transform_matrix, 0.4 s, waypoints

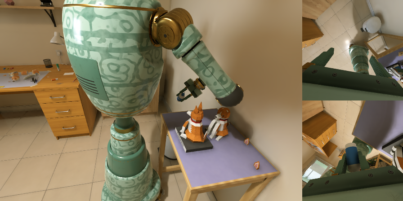R 300 -198 159, -35 60 -72, -21 -80 -56, 33. L 455 242 365, 0 0 -100, 0 -100 0, 110. Base. Camera -434 -483 606, 70 48 -53, 58 -81 3
right matrix: 0.914 -0.210 -0.347 0.300 0.043 -0.801 0.597 -0.198 -0.403 -0.561 -0.723 0.159; gripper: 0.033
left matrix: 1.000 0.000 -0.001 0.455 0.000 -1.000 0.001 0.242 -0.001 -0.001 -1.000 0.365; gripper: 0.110
base: 0.000 0.000 0.000

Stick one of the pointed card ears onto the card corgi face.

right matrix: 0.670 -0.283 -0.686 0.266 -0.060 -0.942 0.330 -0.170 -0.740 -0.180 -0.648 0.105; gripper: 0.029
left matrix: 1.000 0.000 -0.001 0.454 0.000 -1.000 0.000 0.242 -0.001 0.000 -1.000 0.365
base: 0.000 0.000 0.001
